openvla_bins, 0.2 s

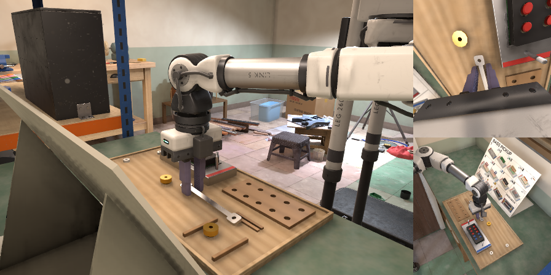R -28 98 623, -1 95 32, 80 -19 57, 19. Camera 316, 1 -95 -32

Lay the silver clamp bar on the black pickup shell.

128 129 128 128 128 128 0
